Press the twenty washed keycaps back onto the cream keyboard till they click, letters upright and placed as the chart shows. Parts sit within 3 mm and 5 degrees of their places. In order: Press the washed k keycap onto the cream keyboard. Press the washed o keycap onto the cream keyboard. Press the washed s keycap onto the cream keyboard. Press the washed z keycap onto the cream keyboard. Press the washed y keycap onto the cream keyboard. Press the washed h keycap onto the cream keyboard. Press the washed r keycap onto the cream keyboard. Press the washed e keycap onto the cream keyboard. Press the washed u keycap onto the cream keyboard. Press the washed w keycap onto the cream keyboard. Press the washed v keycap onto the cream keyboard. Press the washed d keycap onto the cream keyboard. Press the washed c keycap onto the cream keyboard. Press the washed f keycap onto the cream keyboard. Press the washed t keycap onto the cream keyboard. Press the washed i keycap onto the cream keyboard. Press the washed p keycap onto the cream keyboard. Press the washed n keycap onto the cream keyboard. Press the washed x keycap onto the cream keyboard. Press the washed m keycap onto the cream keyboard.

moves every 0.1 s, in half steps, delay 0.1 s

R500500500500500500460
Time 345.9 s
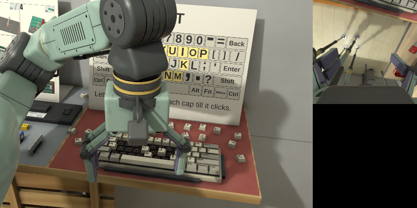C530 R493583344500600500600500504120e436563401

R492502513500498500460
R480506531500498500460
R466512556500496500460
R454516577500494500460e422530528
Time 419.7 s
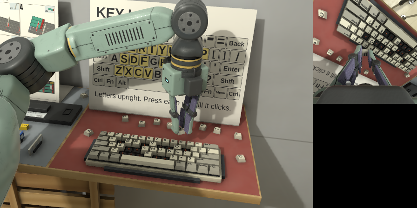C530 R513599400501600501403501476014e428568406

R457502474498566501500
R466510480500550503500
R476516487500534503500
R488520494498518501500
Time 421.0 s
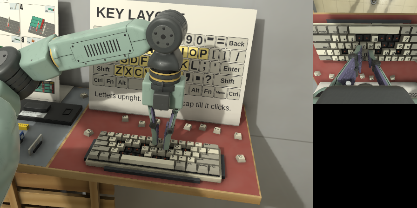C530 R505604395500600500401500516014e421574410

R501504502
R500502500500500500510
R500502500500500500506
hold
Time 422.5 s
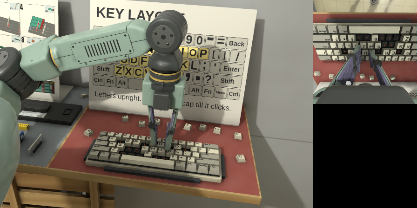C530 R505604396500600500401500516015e421574410

hold
hold
hold
hold
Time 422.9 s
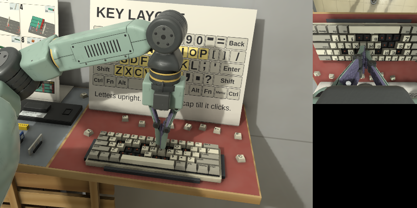C530 R505604396500600500401500516000e421574410

R500506500
R500512500
R500516500
R500514500
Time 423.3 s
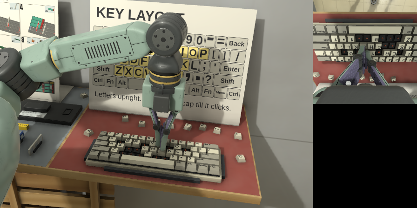C530 R505605396500600500401500516000e421575410

R500514500
hold
hold
R500494500501500502518
R498476501501504502500
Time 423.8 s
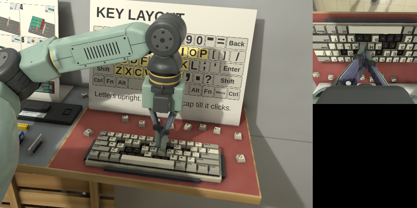C530 R505605396500600500401500516000e421575410

R492464510500516500500
R486468522500532500500
R479482539500552500500e480496499
R472494551500568500500e471498501
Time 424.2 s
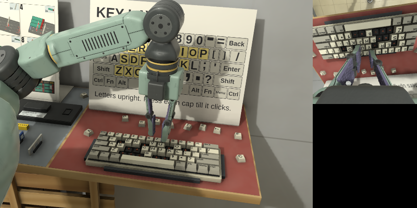C530 R503599399500600500406500533024e421573409

R467500557500580500500e464498501
R465500561500586500500e462496498
R463500565500592500500e464500498
R464500564500592500500e470502499
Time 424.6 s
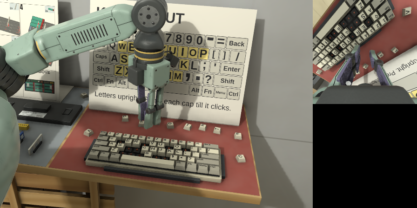C530 R495599414500600500449500586024e411573409

R469500556501580502500e474498498
R471502550501570502500e478504501
R479508537500554500500e482502498
R486512525500536500500e482496495
